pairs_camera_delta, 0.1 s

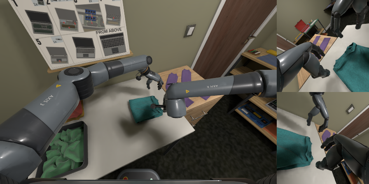R 164 82 626, 2 56 83, 27 -80 53, 52, tips 17 13 123, 27 80 124, 6 81 125, -16 81 121. L 111 -32 728, 6 66 75, -100 2 6, 52, tips 17 -12 124, 27 -81 125, 6 -81 124, -16 -81 121. Base. Head 0 49. Camera 639, 0 -66 -75

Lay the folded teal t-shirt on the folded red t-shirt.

R: position x=-2 y=+2 z=+5 rotation rx=-1.0 ry=+4.9 rz=+5.6 grip=+1 thumb thumb_x=+0 thumb_y=+0 thumb_z=+0 index index_x=+0 index_y=+0 index_z=+0 middle middle_x=+0 middle_y=-1 middle_z=+0 ring ring_x=+0 ring_y=+0 ring_z=+0 | L: position x=+1 y=+7 z=+4 rotation rx=+0.0 ry=-0.1 rz=+1.4 grip=+1 thumb thumb_x=+0 thumb_y=+0 thumb_z=+0 index index_x=+0 index_y=+0 index_z=+0 middle middle_x=+0 middle_y=+1 middle_z=+0 ring ring_x=+0 ring_y=+0 ring_z=+0 | base forward=+0 left=+0 turn_left=+0.0
